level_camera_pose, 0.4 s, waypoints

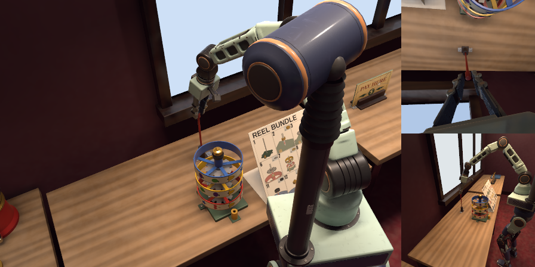R -76 910 1102, -20 96 21, -70 0 -71, 24. Base. Camera 1166, -5 68 73, 100 7 0
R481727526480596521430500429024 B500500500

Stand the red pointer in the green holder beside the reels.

R481727526479596521430500429000
